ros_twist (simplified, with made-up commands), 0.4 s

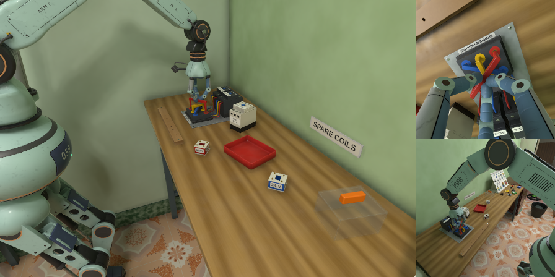R 536 206 83, -5 -4 -100, 71 70 -6, 4, tips 0 -14 146, 6 5 144, -5 5 144. Base. Camera 428 -759 462, 12 85 -51, 98 -17 -5

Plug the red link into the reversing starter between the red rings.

twist: {linear: {x: 0.001, y: 0.000, z: -0.008}, angular: {x: 0.00, y: 0.00, z: 0.00}}
gripper: {position: 0.005}
thumb: {thumb_x: 0.000, thumb_y: 0.000, thumb_z: 0.000}
index: {index_x: 0.000, index_y: 0.000, index_z: 0.000}
middle: {middle_x: 0.000, middle_y: 0.000, middle_z: 0.000}
cmd_vel: {linear: {x: 0.000, y: 0.000}, angular: {z: 0.000}}
